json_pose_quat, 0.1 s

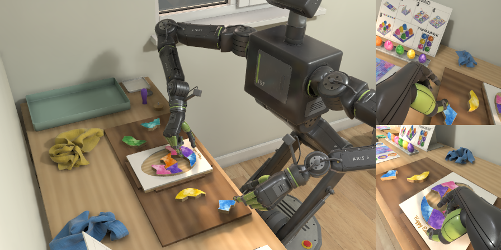R 399 -72 50, -19 50 -84, 94 35 -1, 34, tips 15 13 124, 15 81 126, 6 43 74, -10 40 66, -21 39 59. L 430 262 132, 32 -72 -61, -91 -41 1, 20, tips 15 -22 124, 15 -72 125, 6 -43 74, -10 -40 66, -22 -39 59. Base. Camera 1010 867 953, -45 -68 -58, -84 55 0
{"right": {"position": [0.399, -0.072, 0.050], "rotation": [0.231, -0.550, -0.787, -0.156], "gripper": 0.034, "thumb": [0.015, 0.013, 0.124], "index": [0.015, 0.081, 0.126], "middle": [0.006, 0.043, 0.074], "ring": [-0.010, 0.040, 0.066], "little": [-0.021, 0.039, 0.059]}, "left": {"position": [0.430, 0.262, 0.132], "rotation": [0.242, 0.754, -0.488, 0.368], "gripper": 0.020, "thumb": [0.015, -0.022, 0.124], "index": [0.015, -0.072, 0.125], "middle": [0.006, -0.043, 0.074], "ring": [-0.010, -0.040, 0.066], "little": [-0.022, -0.039, 0.059]}, "base": [0.000, 0.000, 0.000]}

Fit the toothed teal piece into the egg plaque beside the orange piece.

{"right": {"position": [0.400, -0.081, 0.074], "rotation": [0.234, -0.538, -0.796, -0.152], "gripper": 0.028, "thumb": [0.015, 0.017, 0.124], "index": [0.015, 0.077, 0.126], "middle": [0.006, 0.044, 0.073], "little": [-0.021, 0.039, 0.060]}, "left": {"index": [0.015, -0.071, 0.125], "little": [-0.021, -0.039, 0.059]}}
